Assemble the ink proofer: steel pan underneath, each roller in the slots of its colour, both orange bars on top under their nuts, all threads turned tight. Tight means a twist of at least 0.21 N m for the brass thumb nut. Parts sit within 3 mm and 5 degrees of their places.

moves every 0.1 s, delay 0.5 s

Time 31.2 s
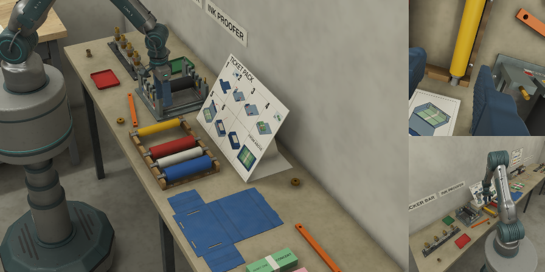C538 R458796681501600501457500590056e390665692

R497501474
R498500483499500500500
R497499492
hold
hold
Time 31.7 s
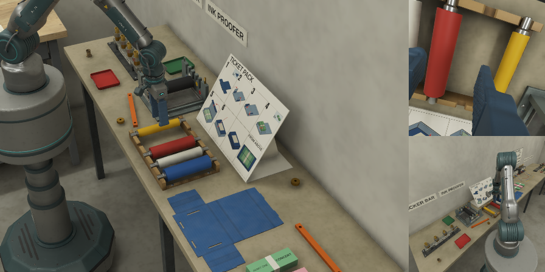C538 R455798655500600501457500590056e391668680

hold
hold
hold
R505505503500500500493
R511512505
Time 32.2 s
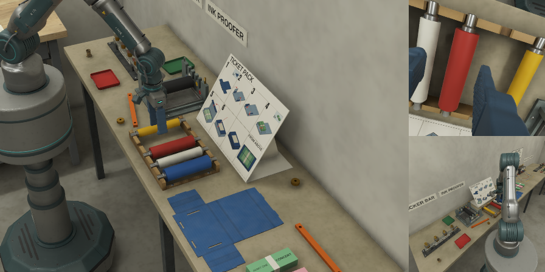C538 R455799649500600500457500590056e391669677

R519521508
R522527509
R519532508
R512533505
R505530503
R500526501
